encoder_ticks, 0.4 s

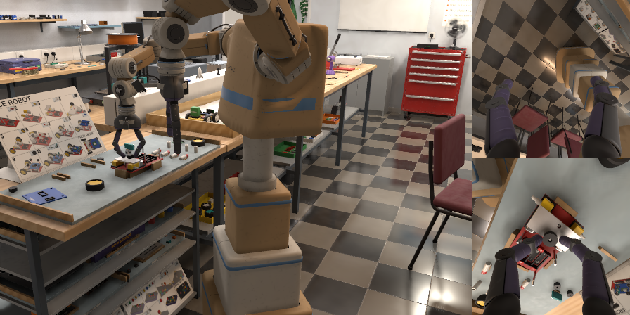R joints 84 34 -101 89 -75 -5 152, 405 -272 81, 0 0 -100, 99 -13 0, 27, tips 0 -23 146, 0 21 147. L joints 141 46 -124 129 -74 29 -104, 305 312 299, 0 0 -100, 0 -100 0, 126, tips 0 75 146, 0 -74 147. Torso joints 610. Base. Camera 407 1311 588, -23 -92 -32, -97 24 2
3006,2436,899,3065,1193,1989,3783,27,0,-23,146,0,21,147,3654,2576,638,3511,1209,2380,866,126,0,75,146,0,-74,147,610,0,0,2048

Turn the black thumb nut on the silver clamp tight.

3015,2435,891,3070,1195,1996,3755,30,0,-23,146,0,23,147,3654,2576,638,3512,1209,2380,867,126,0,75,146,0,-74,147,609,0,0,2048
